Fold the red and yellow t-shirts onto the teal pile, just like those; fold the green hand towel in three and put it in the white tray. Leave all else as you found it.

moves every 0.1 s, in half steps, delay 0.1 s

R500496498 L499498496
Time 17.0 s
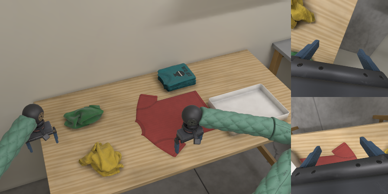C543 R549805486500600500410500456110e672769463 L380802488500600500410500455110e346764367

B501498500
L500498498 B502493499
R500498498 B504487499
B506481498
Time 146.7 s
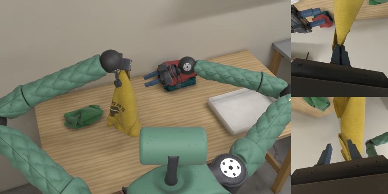C543 R498755548408538493508500400044e668750517 L474721535510567574401500513003e358718449

R491494496 L497496497500490500500
R495496497500502500500 L499496496
hold
hold
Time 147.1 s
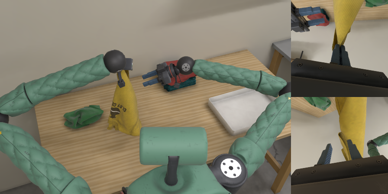C543 R497755548407538494506499400044e668749517 L474721535506567574400500507003e359717450

hold
hold
hold
hold
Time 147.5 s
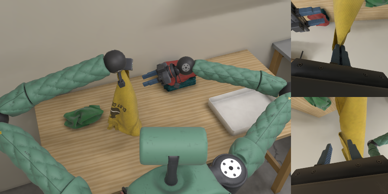C543 R497755548407538494506500400044e668749517 L474721535506567574400500507003e359717450

hold
hold
hold
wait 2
R489500494500500500492e490496510
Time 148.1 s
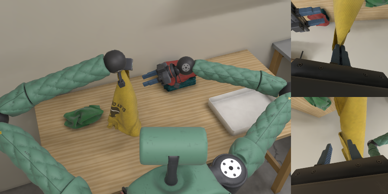C543 R497755548407538494506499400044e668750517 L474721535506567574400500508003e359717450

R478504493
R465508489
R457512489 L497498497
R455512489
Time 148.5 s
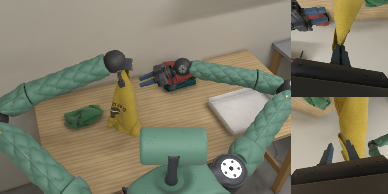C543 R491757547407537494506499400036e663748521 L474721535506567574400500507003e359717450

R455512489e460490531
R455514489e460492531
R455514489e458494532
R459514493e459498529
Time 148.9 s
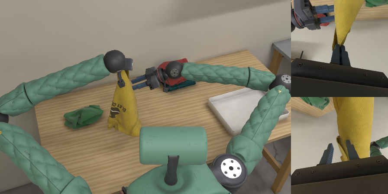C543 R481761546407537494506499400036e656745526 L474721535506567574400500508003e359717450

R464510494e462494525
R474506495
R481504496
R489500496
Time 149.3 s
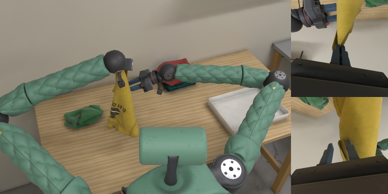C543 R475763546407537494506499400036e651743529 L474721535506567574400500508003e359717450

hold
hold
hold
hold
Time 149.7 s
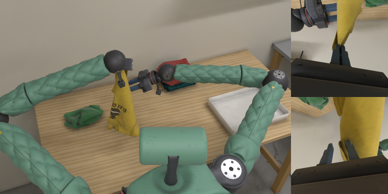C543 R475763546407537494506499400036e650743530 L474721535506567574400500508003e359717450

hold
hold
hold
hold
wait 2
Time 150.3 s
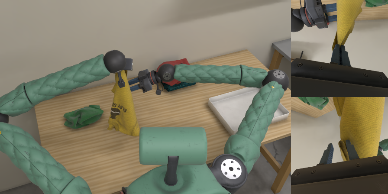C543 R475763546407537494506499400036e650743530 L474721535506567574400500507003e359717450

hold
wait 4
R497498497500500500494 L499496496500504500500
L500496498500506500500
R495500495 L500496498500510500500
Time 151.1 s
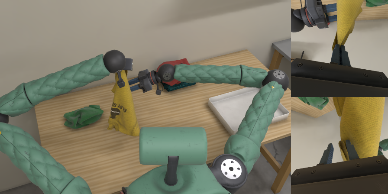C543 R475763546407537494506499400030e650743530 L474721535507567574400500510003e358717450

R493500495 L500496498500514500500e489518496
R493500495 L500496498502516500500
R493500495 L500498498502516500500
R493500497 L502498498500516500500
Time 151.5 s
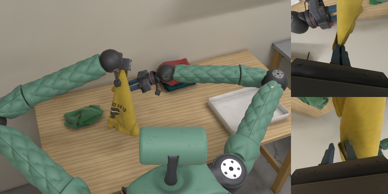C543 R473764545407537494506499400030e649742530 L475721536515566573402500521003e356720448

R493500497 L502496498500514500500
R495500497 L500496498500514500500
R495500495 L499496496500512500500
L499496496500510500500
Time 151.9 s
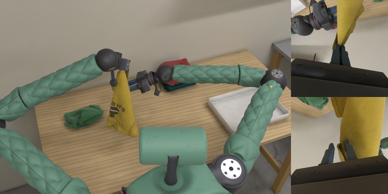C543 R473764545407537494506499400030e648742531 L475721536522567571405500530003e354723447

R497498497 L500498498500506500500
R497498497 L500498498
hold
hold
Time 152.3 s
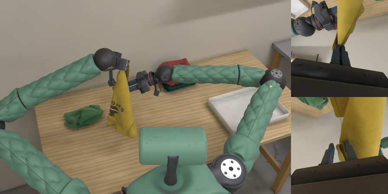C543 R472765545407537494506499400030e648742531 L475721536524567570406500533003e354724447

hold
hold
hold
hold
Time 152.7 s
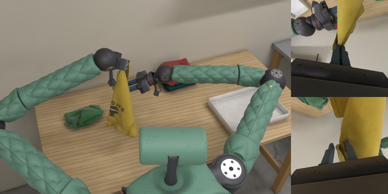C543 R472765545407537494506499400030e648742531 L475721536524567570406500533003e354724447

hold
hold
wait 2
R497498495502500500470
hold
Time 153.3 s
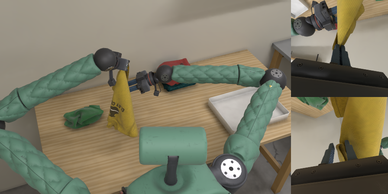C543 R472765545407538494506500400030e648742531 L475721536524567570406500533003e354724447

hold
R499496496
hold
hold
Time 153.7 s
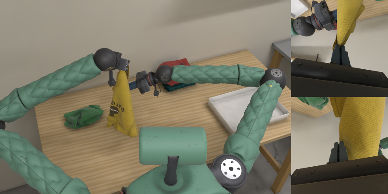C543 R472765545407538494506500400003e648742531 L475721536524567570406500533003e354724447

hold
hold
hold
hold
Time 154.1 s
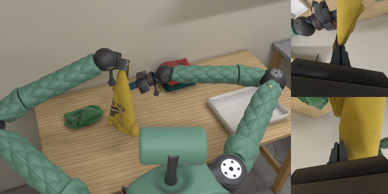C543 R472765545407538494506500400003e648742531 L475721536524567570406500533003e354724447

hold
hold
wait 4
R513492501500498500500 L497496495500504500500
R530484506500496498500 L497498495500508500500
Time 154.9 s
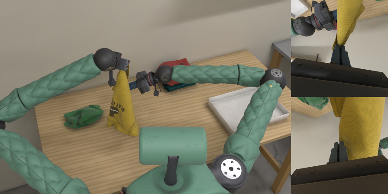C543 R473764545408538494507500400003e649743531 L475721536525567570406500534003e354724447

R547476510501494496500 L496498493500512498500
R558468512501494494500e531520481 L494498493502516498500
R565460515500492492500e532514479 L492498492502518500500
R562454511500490492500e530506479 L492500492500518500500
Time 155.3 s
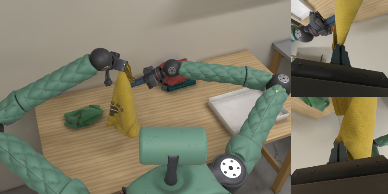C543 R485758549410541490511500401003e657747525 L474721535533566567410500544003e351729445

R556452510503490493500 L494500493500518500500e491524496
R552448513503492493500 L495502495500520500500e491526498
R548440512502490489500 L495502495500522500500
R543438509501490487500 L497504497500522498500
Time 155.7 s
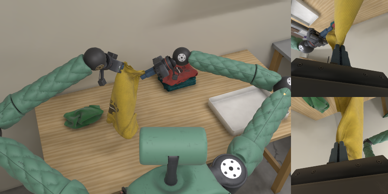C543 R497748552413547484518500402003e662745521 L473722534542567562417500556003e349733444

R536436506503492487500 L497506497500520500500
R534432507503494487500 L497508497500520500500
R529428504503494487500e487468505 L499508496500520500500
R525426503503492487500e479462509 L501510496500520500500
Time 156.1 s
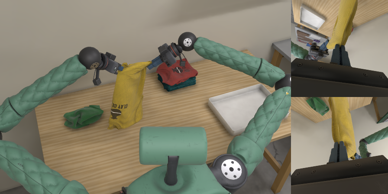C543 R505734554419555481523500403003e662740520 L473724535551567554427500568003e348739444

R516426500503492487500 L501512496500520500500
R510424500503494487500 L500512498500522500500
R503424497505494487500 L502512500500522500500
R499422494505492485500e455452520 L508510500500522500500
